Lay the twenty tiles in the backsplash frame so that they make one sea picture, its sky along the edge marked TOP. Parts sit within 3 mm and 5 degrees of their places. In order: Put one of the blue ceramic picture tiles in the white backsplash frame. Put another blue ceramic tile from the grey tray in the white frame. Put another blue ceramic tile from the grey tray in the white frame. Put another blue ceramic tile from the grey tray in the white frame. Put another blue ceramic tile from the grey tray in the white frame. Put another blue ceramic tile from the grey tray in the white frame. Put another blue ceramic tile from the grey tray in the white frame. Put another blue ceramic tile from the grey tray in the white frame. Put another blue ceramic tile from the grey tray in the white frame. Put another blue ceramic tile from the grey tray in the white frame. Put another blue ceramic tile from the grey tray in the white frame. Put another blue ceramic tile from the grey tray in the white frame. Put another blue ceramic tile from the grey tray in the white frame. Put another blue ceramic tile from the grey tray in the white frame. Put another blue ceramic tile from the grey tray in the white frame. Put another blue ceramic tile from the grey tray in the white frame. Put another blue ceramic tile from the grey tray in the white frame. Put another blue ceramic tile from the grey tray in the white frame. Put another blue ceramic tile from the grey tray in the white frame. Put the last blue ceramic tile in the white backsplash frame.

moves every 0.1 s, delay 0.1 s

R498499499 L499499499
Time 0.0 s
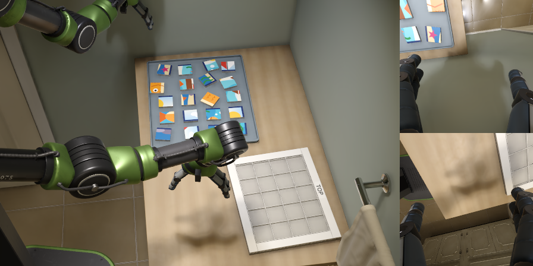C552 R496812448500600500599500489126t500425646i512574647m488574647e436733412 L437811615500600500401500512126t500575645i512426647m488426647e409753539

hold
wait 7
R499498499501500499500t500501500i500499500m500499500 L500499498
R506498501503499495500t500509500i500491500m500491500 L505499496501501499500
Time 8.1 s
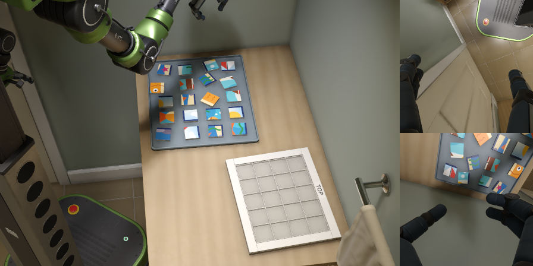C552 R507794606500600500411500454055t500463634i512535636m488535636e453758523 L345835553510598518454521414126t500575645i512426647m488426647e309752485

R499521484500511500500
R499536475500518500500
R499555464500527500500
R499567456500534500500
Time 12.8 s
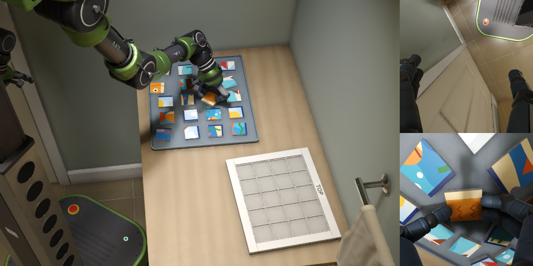C552 R506858569500600499416500554037t500472629i512527631m488527631e451763513 L345835553510598518454521414126t500575645i512426647m488426647e309752485

R525473441500514500500
R531479427500517500500
R535485418500519500500
R537492414500520500500
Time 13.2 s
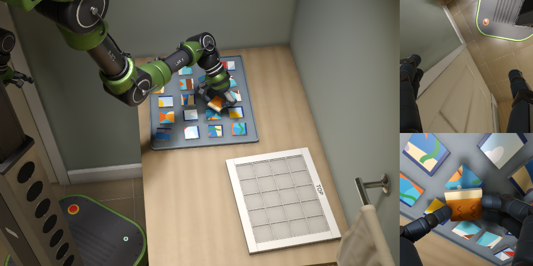C552 R513850554500600500423500564037t500472629i512527631m488527631e448768501 L345835553510598518454521414126t500575645i512426647m488426647e309752485

R538496413500520499500
R538498413500520499500
R538499413499520499500
R538500412499521500500
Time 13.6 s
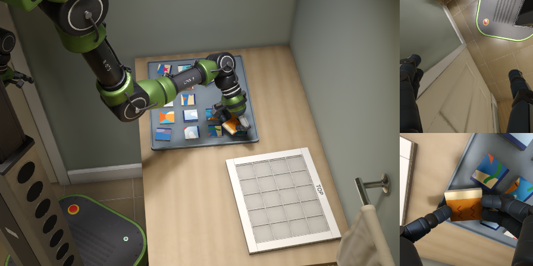C552 R525848527500600501439499579037t500472629i512527631m488527631e447770491 L345835553510598518454521414126t500575645i512426647m488426647e309752485

R538500412499521500500
R539500412499521499500
R538501412499520499500
R537504415499520499500
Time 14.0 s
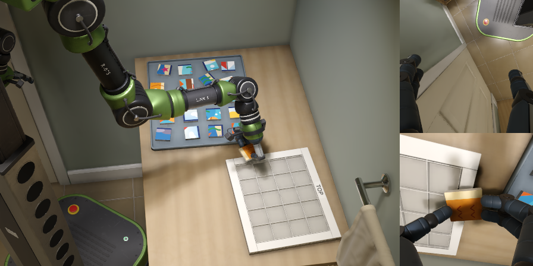C552 R536848500500600501458499591037t500472629i512527631m488527631e451769487 L345835553510598519454521414126t500575645i512426647m488426647e309752485

R535507420499518499500
R529510434499515500500
R522512450500511500500
R513510470500507500500
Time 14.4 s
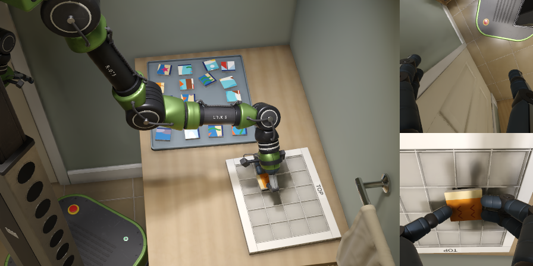C552 R547850475500600501476499597037t500472629i512527631m488527631e462767483 L345835553510598519454521414126t500575645i512426647m488426647e309752485

R506507484
R502503494499502499500
hold
hold
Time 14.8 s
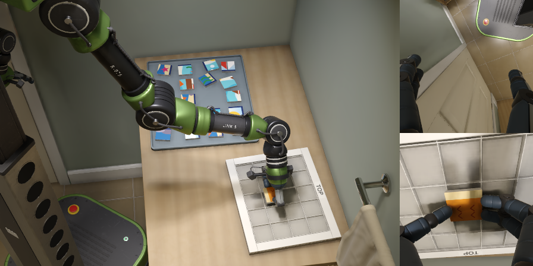C552 R551853468500600501482499598037t500472629i512527631m488527631e468764481 L345835553510598519454521414126t500575645i512426647m488426647e309752485

hold
hold
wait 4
R498502501
R497506502
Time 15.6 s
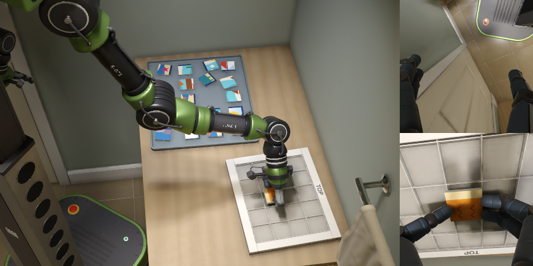C552 R551853468501600500483500599037t500472629i512527631m488527631e468764481 L345835553510598519454521414126t500575645i512426647m488426647e309752485

R497509502500499500500
R497509501
R498508501
R499505500t500506498i500496499m500496499
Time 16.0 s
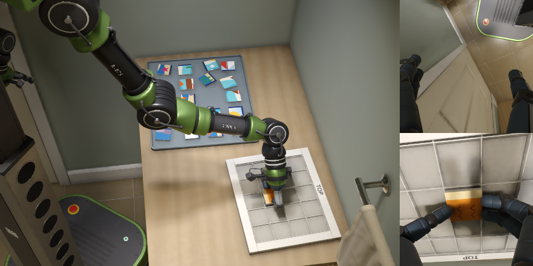C552 R550856468500600500482500598037t500472629i512527631m488527631e468764481 L345835553510598519454521414126t500575645i512426647m488426647e309752485

R499503500t500502500i500499500m500499500
Rt500499500i500501500m500501500
Rt500497500i500502500m500502500
Ri500503500m500503500
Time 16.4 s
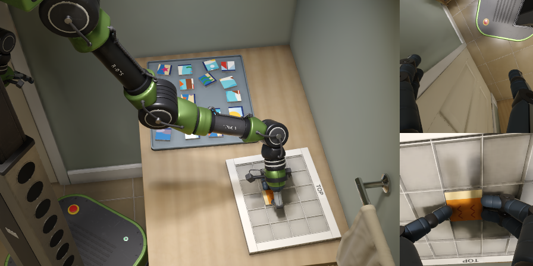C552 R550857468500600500482500598038t500472629i512527631m488527631e469764481 L345835553510598519454521414126t500575645i512426647m488426647e309752485

hold
Rt500499500
Rt500499500
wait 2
R499495500
R498489502500499500500t500497502i500504502m500504502
R497483511500496500500
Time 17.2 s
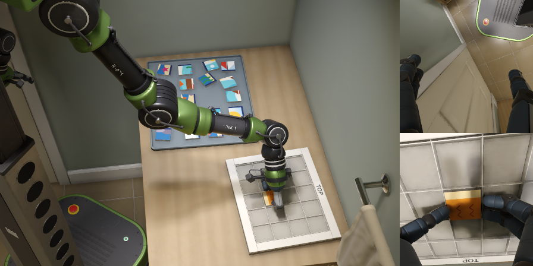C552 R550857468500600500482500598044t500469629i512530631m488530631e469764481 L345835553510598519454521414126t500575645i512426647m488426647e309752485

R494479522500491500500
R489478541500484500500i500501500m500501500
R485479559500476500500
R481484574500470500500
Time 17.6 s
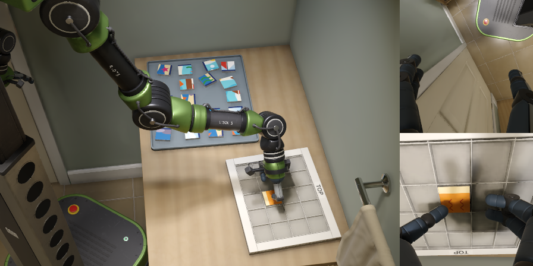C552 R549852474500600500474500597050t500466631i512533633m488533633e464766483 L345835553510598519454521414126t500575645i512426647m488426647e309752485

R479490583500466500500
R478495587500464500500
R478497589501463500500
R478498589501463500500
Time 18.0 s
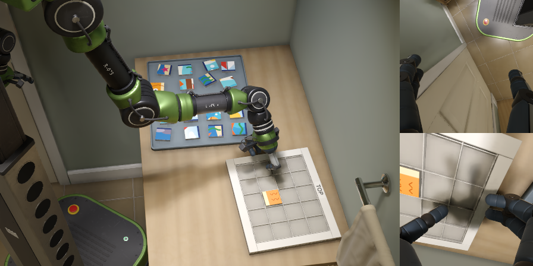C552 R544848498500600500444500583050t500466631i512533632m488533632e455769487 L345835553510598519454521414126t500575645i512426647m488426647e309752485

R477499589501463500500
R477500589501463500500
R477500590501463500500
R478501590501463500500
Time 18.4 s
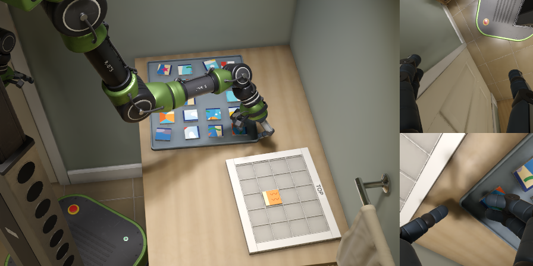C552 R537848525500600500416500554050t500466631i512533632m488533632e451769492 L345835553510598519454521414126t500575645i512426647m488426647e309752485

R478502589501463500500
R479507586501464500500
R480511581501467500500
R483515566501473500500
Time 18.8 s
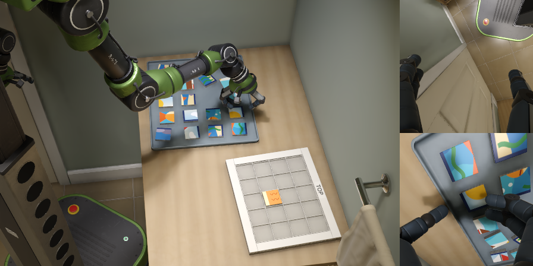C552 R531848553500600500402500517050t500466631i512533632m488533632e453767500 L345835553510598519454521414126t500575645i512426647m488426647e309752485

R487515550501480500500
R492512530501487500500
R496508516
hold
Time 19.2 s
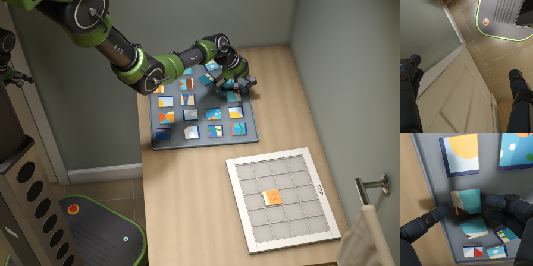C552 R527853571500600500400500492050t500466631i512533632m488533632e457763510 L345835553510598518454521414126t500575645i512426647m488426647e309752485

hold
hold
hold
hold
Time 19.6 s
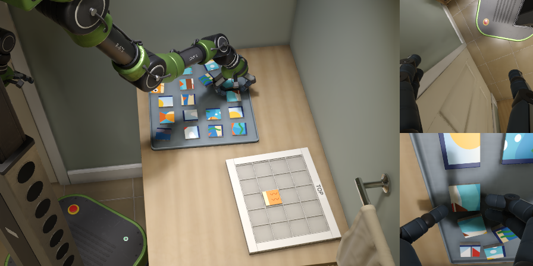C552 R526854573500600500401500490050t500466631i512533632m488533632e458762511 L345835553510598518454521414126t500575645i512426647m488426647e309752485

hold
hold
R499499498
hold
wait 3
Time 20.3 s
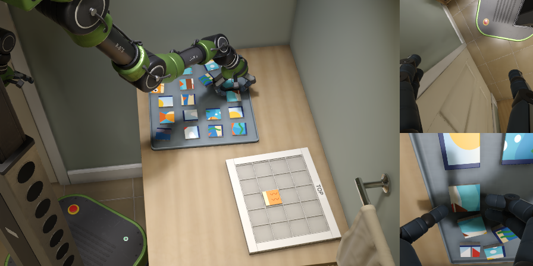C552 R526854573500600500401500490050t500466631i512533632m488533632e458762511 L345835553510598518454521414126t500575645i512426647m488426647e309752485

R500506498499501500500
R499512498499502501500
R499515498
R499514498
R499511499
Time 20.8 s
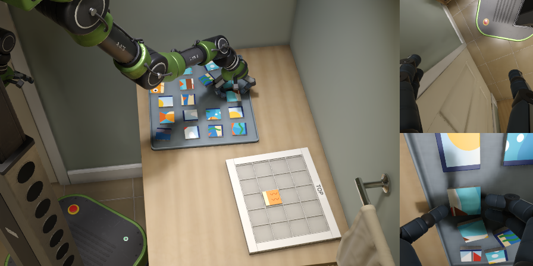C552 R526857572499600500400499491050t500466631i512533632m488533632e459761513 L345835553510598518454521414126t500575645i512426647m488426647e309752485

R499508499
hold
hold
hold
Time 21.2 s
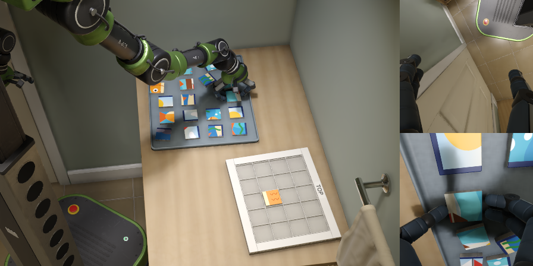C552 R526860572499600500400499491050t500466631i512533632m488533632e461759515 L345835553510598518454521414126t500575645i512426647m488426647e309752485

Rt500504498i500496498m500496498
Rt500511498i500488498m500488498
hold
Rt500501499i500499499m500499499
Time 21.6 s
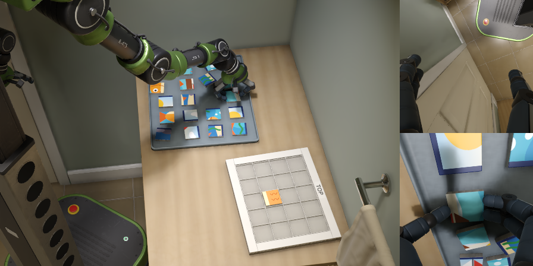C552 R526860572499600500400499491040t500471630i512528631m488528631e461759515 L345835553510598518454521414126t500575645i512426647m488426647e309752485

Rt500501498i500499498m500499498
Ri500499498
Rt500505498i500495499m500495499
Rt500506498
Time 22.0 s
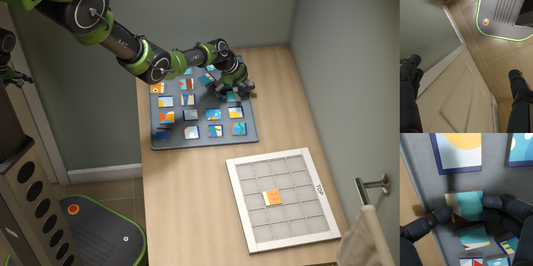C552 R526861572499600499400499491038t500473628i512528630m488528630e461759515 L345835553510598518454521414126t500575645i512426647m488426647e309752485

Ri500494499
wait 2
R500494499m500495498
R500488498500502499500
R502480494501509499500
R503475488501518499500
